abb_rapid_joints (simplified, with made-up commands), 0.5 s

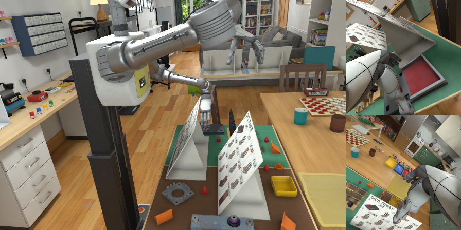R joints 100 43 -64 103 -108 94 -100, 562 8 527, 0 0 -100, 100 0 0, 104, tips 9 -10 133, 25 112 135, 7 113 135, -11 113 131. L joints -10 56 -12 113 86 -70 -75, 365 394 55, 2 -1 -100, -2 100 -1, 104, tips 8 19 128, 25 -126 126, 7 -122 130, -11 -123 125. Torso joints 862. Base. Camera 460 -1066 769, -18 90 -40, 98 16 -8
T_ROB_R: MoveAbsJ [100.1,42.6,-64.4,103.4,-107.9,94.2,-99.8], v10, fine, tool0;
T_ROB_R: g_MoveTo 103.7;
T_ROB_R: Set_thumb [8.8,-10.0,133.1];
T_ROB_R: Set_index [24.9,112.2,134.9];
T_ROB_R: Set_middle [6.5,112.7,135.3];
T_ROB_R: Set_ring [-11.4,113.1,131.4];
T_ROB_L: MoveAbsJ [-10.1,56.2,-12.2,112.7,86.1,-70.2,-75.1], v10, fine, tool0;
T_ROB_L: g_MoveTo 103.7;
T_ROB_L: Set_thumb [7.7,19.3,127.7];
T_ROB_L: Set_index [24.8,-126.1,126.1];
T_ROB_L: Set_middle [6.5,-122.0,129.8];
T_ROB_L: Set_ring [-10.9,-123.0,125.5];
Set_torso [861.9];
Set_base [0.0,0.0,0.0];

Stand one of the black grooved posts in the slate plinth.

T_ROB_L: MoveAbsJ [-10.5,57.9,-10.5,115.1,87.7,-70.9,-73.3], v50, fine, tool0;
T_ROB_L: Set_thumb [7.6,19.1,127.7];
T_ROB_L: Set_index [24.7,-121.7,129.9];
T_ROB_L: Set_middle [6.1,-122.3,129.2];
T_ROB_L: Set_ring [-10.8,-122.8,125.5];
Set_base [-0.1,0.0,0.0];
